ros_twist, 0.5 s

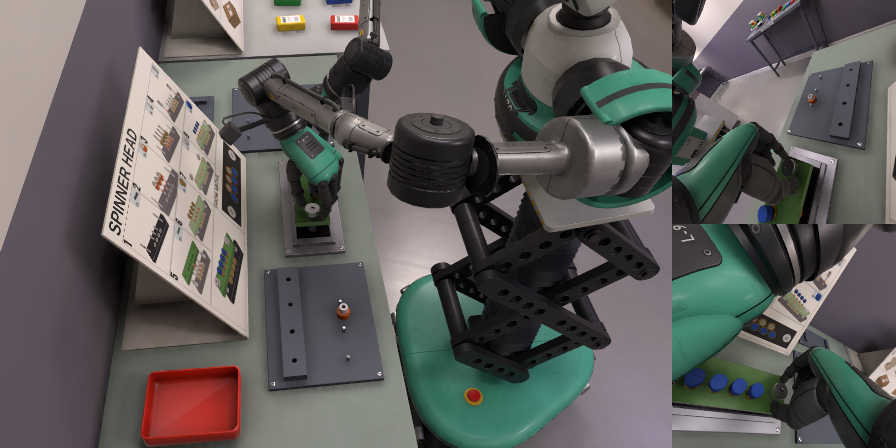R 471 -76 77, 0 0 -100, 95 -31 0, 17, tips 15 25 124, 15 69 126, 7 44 74, -10 41 66, -21 40 59. L 472 79 79, 1 0 -100, 73 -68 1, 17, tips 16 -24 125, 15 -69 126, 7 -43 74, -10 -40 66, -21 -39 60. Base. Camera 522 783 808, -9 -67 -74, -99 11 2

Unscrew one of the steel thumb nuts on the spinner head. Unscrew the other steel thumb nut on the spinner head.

right_twist: {linear: {x: 0.001, y: 0.000, z: 0.001}, angular: {x: 0.00, y: 0.00, z: 0.07}}
right_gripper: {position: 0.009}
right_thumb: {thumb_x: 0.000, thumb_y: 0.011, thumb_z: 0.000}
right_index: {index_x: 0.000, index_y: -0.010, index_z: 0.000}
right_middle: {middle_x: 0.000, middle_y: 0.000, middle_z: 0.000}
right_ring: {ring_x: 0.000, ring_y: 0.000, ring_z: 0.000}
right_little: {little_x: 0.000, little_y: 0.000, little_z: 0.000}
left_twist: {linear: {x: 0.000, y: 0.002, z: -0.001}, angular: {x: 0.00, y: 0.00, z: 0.09}}
left_gripper: {position: 0.007}
left_thumb: {thumb_x: -0.002, thumb_y: -0.014, thumb_z: 0.000}
left_index: {index_x: 0.000, index_y: 0.013, index_z: 0.000}
left_middle: {middle_x: 0.000, middle_y: 0.000, middle_z: 0.000}
left_ring: {ring_x: 0.000, ring_y: 0.000, ring_z: 0.000}
left_little: {little_x: 0.000, little_y: 0.000, little_z: 0.000}
cmd_vel: {linear: {x: 0.000, y: 0.000}, angular: {z: 0.000}}
